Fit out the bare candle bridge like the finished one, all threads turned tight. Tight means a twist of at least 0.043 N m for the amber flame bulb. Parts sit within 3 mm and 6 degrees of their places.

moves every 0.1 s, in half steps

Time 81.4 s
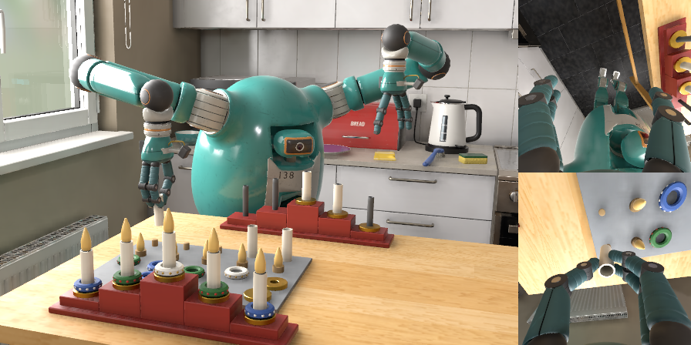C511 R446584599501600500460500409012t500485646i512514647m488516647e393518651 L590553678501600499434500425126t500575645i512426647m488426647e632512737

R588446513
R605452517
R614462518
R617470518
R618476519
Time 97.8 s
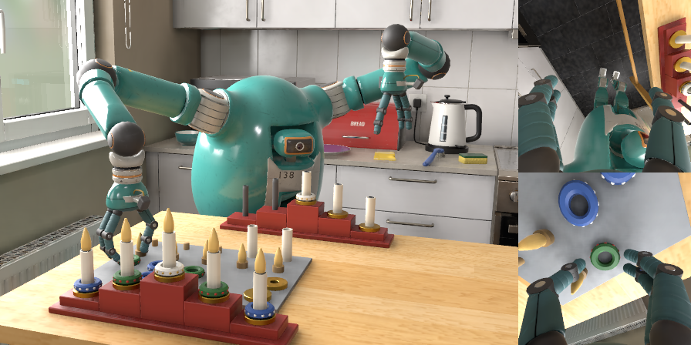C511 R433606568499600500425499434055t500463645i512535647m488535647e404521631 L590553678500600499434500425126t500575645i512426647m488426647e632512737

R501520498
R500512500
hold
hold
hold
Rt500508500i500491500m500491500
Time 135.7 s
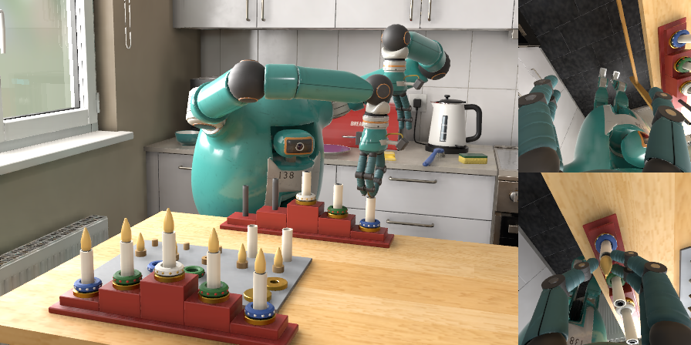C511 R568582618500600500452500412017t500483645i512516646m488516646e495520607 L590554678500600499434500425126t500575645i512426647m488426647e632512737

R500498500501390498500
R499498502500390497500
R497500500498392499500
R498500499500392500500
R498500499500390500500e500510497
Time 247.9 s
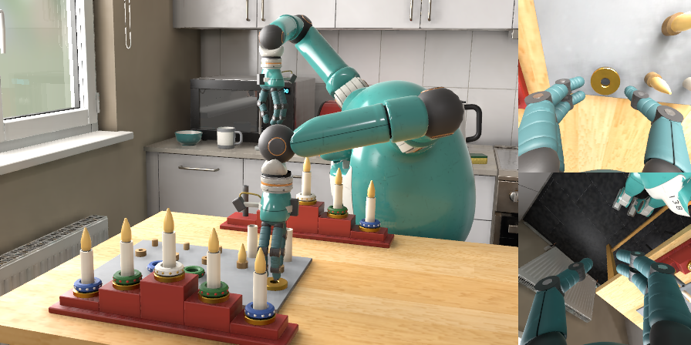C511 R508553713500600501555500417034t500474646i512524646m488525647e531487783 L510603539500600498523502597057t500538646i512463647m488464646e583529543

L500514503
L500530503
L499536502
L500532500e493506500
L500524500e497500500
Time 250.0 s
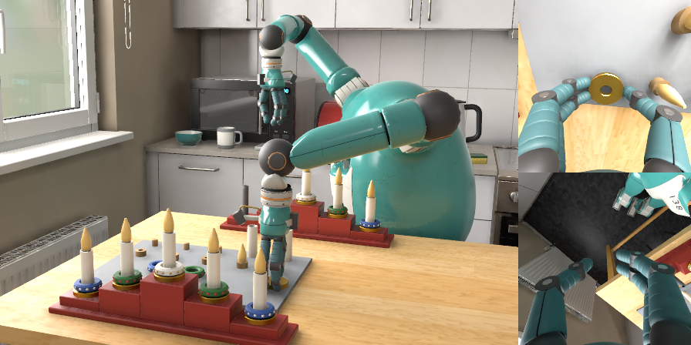C511 R509553713500600500555500417034t500474646i512524646m488525647e531487783 L510610540500600499523501597046t500535645i512472646m488472646e582531542

L500514497
L500512497
hold
L500510497
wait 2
L500508497
hold
L500506497
hold
L500504497500500500500
L500502497
L500498497
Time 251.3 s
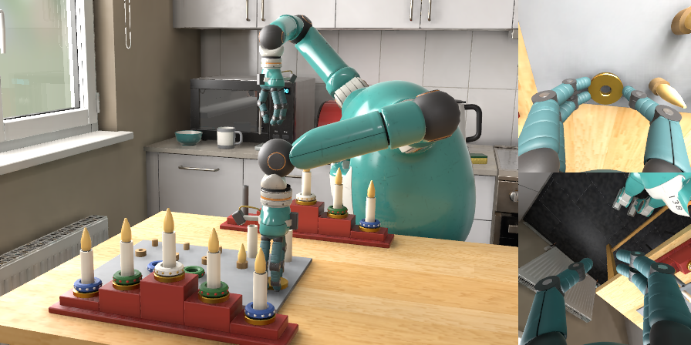C511 R508553713500600500555500417034t500474646i512524646m488525647e531487783 L510610540500600500523500597045t500534645i512472646m488472646e582530542

L501494498
L500484500
L499476504
L498460513
L495446526
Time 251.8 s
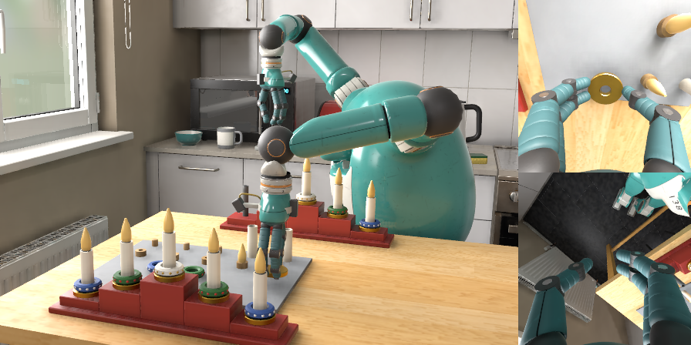C511 R508553713500600501555500417034t500474646i512524646m488525647e531487783 L510602541500600499523501597045t500534645i512472646m488472646e583529543

L493438552
L489438577
L485446596
L481458611
L481468616
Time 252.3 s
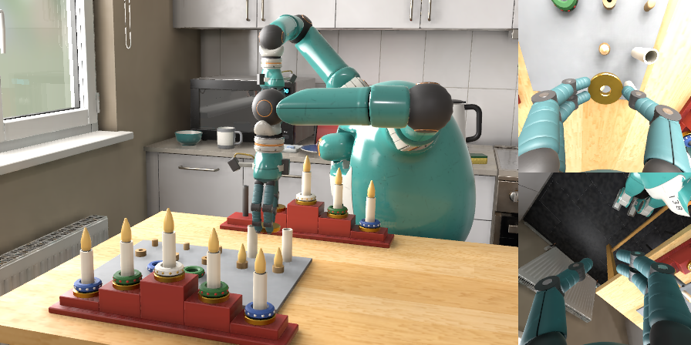C511 R508553713500600501555500417034t500474646i512524646m488525647e531487783 L506588566500600499523501597045t500534645i512472646m488472646e578527544

L481474618e439504512
L481480621e430504517
L481484621e420508523
L480490620e416510529
L481492621
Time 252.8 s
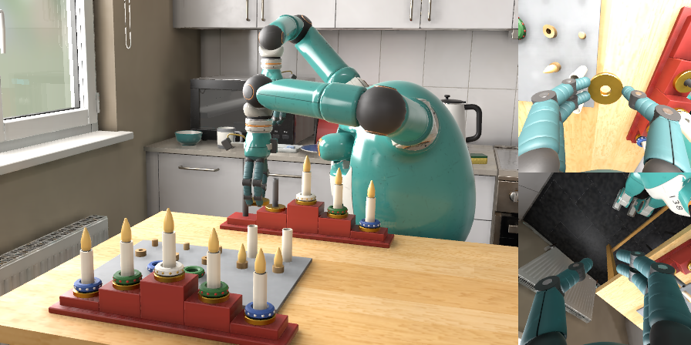C511 R508553713500600501555500417034t500474646i512524646m488525647e531487783 L501583599500600499523501597045t500534645i512472646m488472646e558529549

L481490621
L481498621
L480498623
L480498620e415498573
L483500610
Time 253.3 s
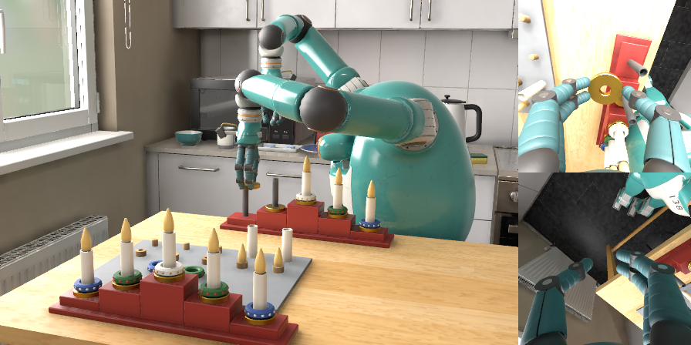C511 R508553713500600501555500417034t500474646i512524646m488525647e531487783 L495582632500600499523501597045t500534645i512472646m488472646e533530566

L487502593
L492506564
L494512535
L496508515
hold
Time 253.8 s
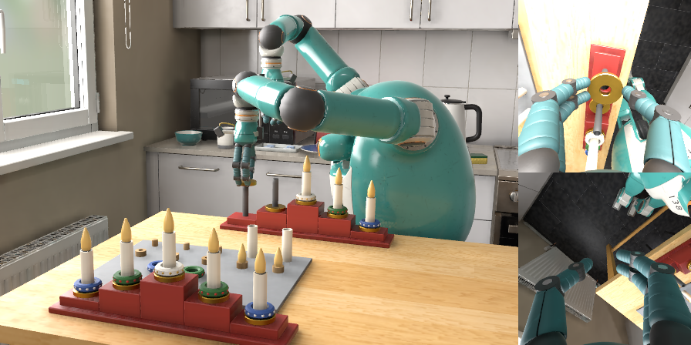C511 R508553713500600501555500417034t500474646i512524646m488525647e531487783 L493584645500600499523501597045t500534645i512472646m488472646e523531578

hold
L497500498
L495502496
L497506498
L498508499
L500514500
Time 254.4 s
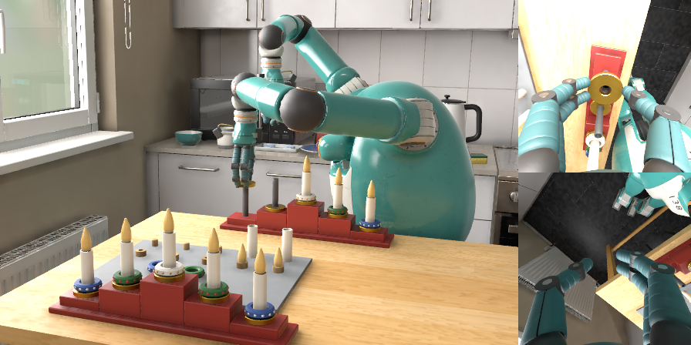C511 R508553713500600501555500417034t500474646i512524646m488525647e531487783 L493585644500600499523501597045t500534645i512472646m488472646e523532577

L500520500
L500534500
L500548500
L500558500
L500560500
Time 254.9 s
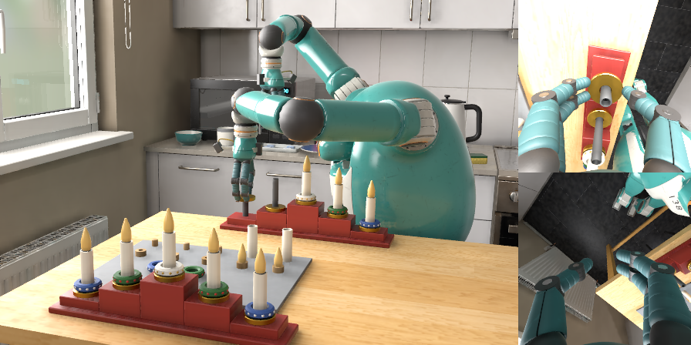C511 R508553713500600501555500417034t500474646i512524646m488525647e531487783 L493595644500600500523500597045t500534645i512472646m488472646e523538577

L500548500
L500534500
L498520499
L498510499
hold
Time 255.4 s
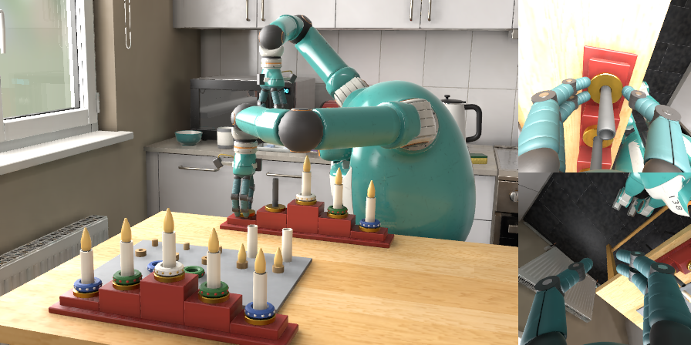C511 R509553713500600501555500417034t500474646i512524646m488525647e531487783 L493604644500600500523500597045t500534645i512472646m488472646e523543577

hold
hold
L500498500t500497500i500502500m500502500
L500494500t500499500i500500501m500500501
L500480500t500501500i500498500m500498500
L500462500t500504500i500496500m500496500
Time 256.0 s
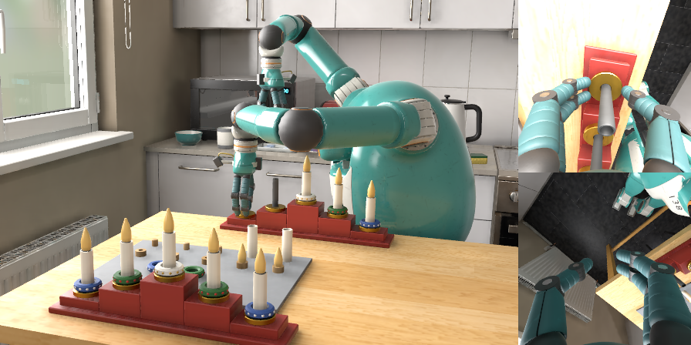C511 R508553713500600501555500417034t500474646i512524646m488525647e531487783 L493602644500600500523500597044t500533645i512472647m488472647e523542577

L500438497t500506500i500491500m500492500
L502420491t500503500m500493500
L504416478
L506428459m500497500
L506450435501500498500e541468456
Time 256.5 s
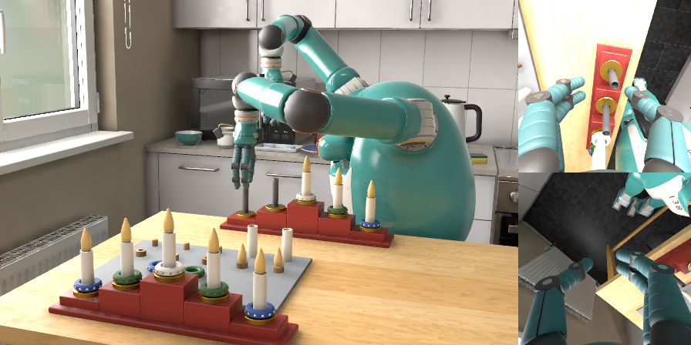C511 R508553713500600500555500417034t500474646i512524646m488525647e531487783 L493584641500600500523500597057t500538645i512464647m488464647e526531573

L508470416
L510488400
L510498390
L510504387
L511508388
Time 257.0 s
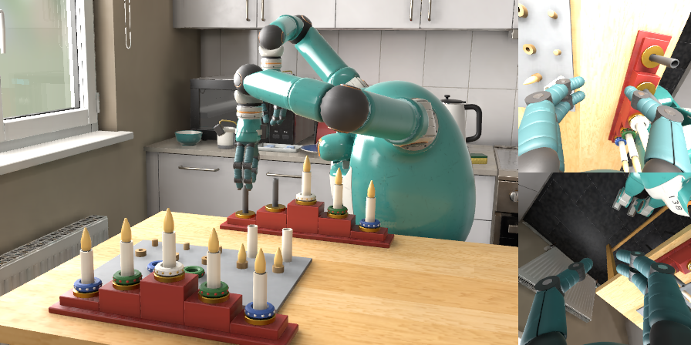C511 R508553713500600500555500417034t500474646i512524646m488525647e531487783 L496578615500600500523500597057t500538645i512463647m488463647e545529556

L511514388
L512520391
L509528404
L505536426e546498482
L504536455
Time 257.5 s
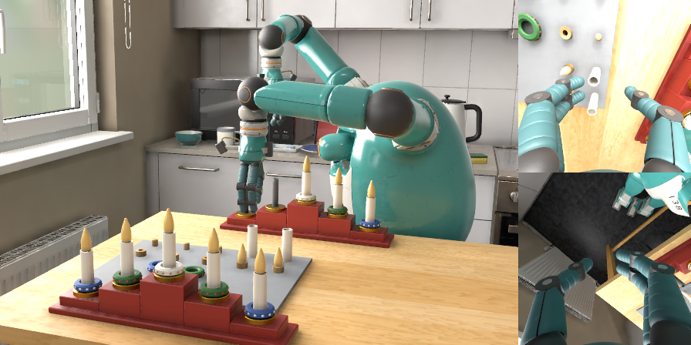C511 R509553713500600500555500417034t500474646i512524646m488525647e531487783 L499584587500600500523500597057t500538645i512463647m488463647e562530547

L502530481
L501520496
hold
hold
L498510499t500496500i500504500m500504500
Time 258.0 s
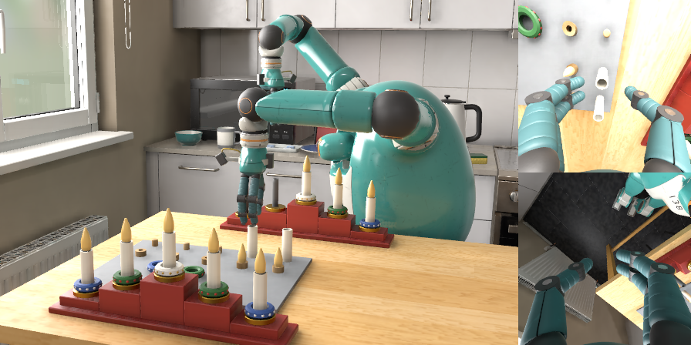C511 R508553713500600501555500417034t500474646i512524646m488525647e531487783 L499589582500600500523500597057t500538645i512463647m488463647e564530546

L498522499t500495500i500505500m500505500
L498530499t500495500i500505500m500505500
L500532497t500495500i500505500m500505500
L500530497t500495500i500505500m500505500
L500526500t500495500i500505500m500505500
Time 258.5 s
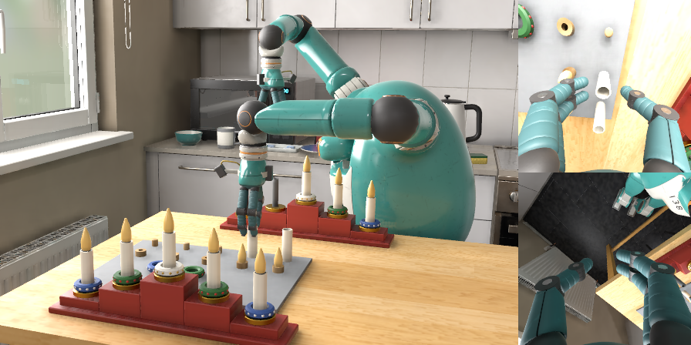C511 R508553713500600501555500417034t500474646i512524646m488525647e531487783 L499597582500600500523500597044t500531646i512470647m488470647e564533546

L500518500t500495500i500506500m500505500
L500510500t500495500i500506500m500505500
L500504500t500495500i500506500m500505500
Lt500495500i500506500m500505500
Lt500495500i500506500m500505500
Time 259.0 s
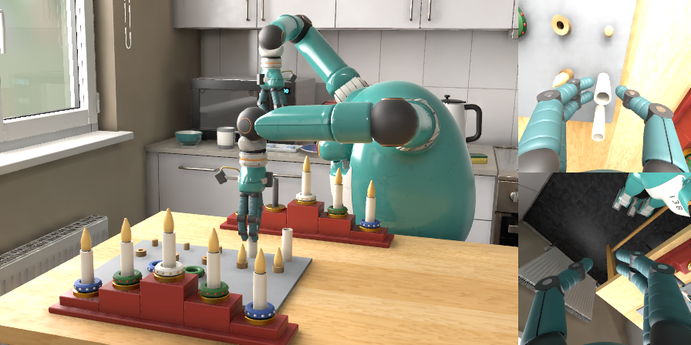C511 R508553713500600501555500417034t500474646i512524646m488525647e531487783 L499599582500600500523500597029t500524646i512478647m488477647e563534546

Lt500495500i500506500m500505500
Lt500495500i500506500m500505500
Lt500495500i500506500m500505500
Lt500495500i500506500m500505500
Lt500495500i500506500m500505500
